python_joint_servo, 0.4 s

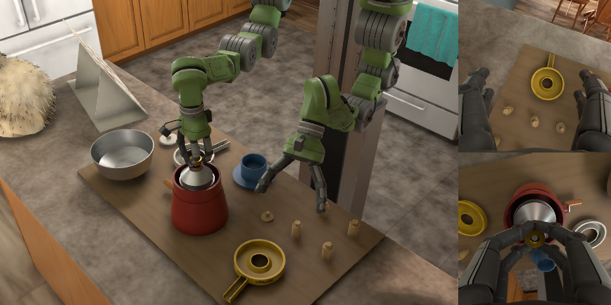R joints -23 46 44 23 119 149 -119, 619 33 222, 0 0 -100, -16 -99 0, 1, tips 19 -8 145, 18 9 145, -18 11 146, -18 -10 146. L joints 11 -20 77 78 135 117 -124, 573 321 246, 61 21 -77, 33 -94 0, 126, tips 18 74 147, 18 -75 146, -18 -75 146, -18 74 146. Torso joints 793. Base. Camera 1249 840 1057, -53 -57 -63, -72 69 -1
right.servo_j([-0.405, 0.803, 0.773, 0.395, 2.077, 2.599, -2.068])
right.gripper.move(0.001)
right.move_thumb(0.019, -0.008, 0.145)
right.move_index(0.018, 0.009, 0.145)
right.move_middle(-0.018, 0.011, 0.146)
right.move_ring(-0.018, -0.010, 0.146)
left.servo_j([0.200, -0.345, 1.338, 1.369, 2.364, 2.049, -2.158])
left.gripper.move(0.126)
left.move_thumb(0.018, 0.074, 0.147)
left.move_index(0.018, -0.075, 0.146)
left.move_middle(-0.018, -0.075, 0.146)
left.move_ring(-0.018, 0.074, 0.146)
torso.move(0.793)
base.move(0.000, 0.000, 0.000)

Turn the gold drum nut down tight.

right.servo_j([-0.406, 0.803, 0.737, 0.445, 2.047, 2.630, -1.170])
right.gripper.move(0.000)
right.move_thumb(0.018, 0.004, 0.140)
right.move_index(0.018, -0.008, 0.137)
right.move_middle(-0.018, -0.007, 0.138)
right.move_ring(-0.018, 0.009, 0.137)
left.servo_j([0.200, -0.350, 1.330, 1.375, 2.370, 2.039, -2.151])
left.move_thumb(0.018, 0.073, 0.147)
left.move_index(0.018, -0.074, 0.146)
left.move_middle(-0.018, -0.074, 0.146)
torso.move(0.796)
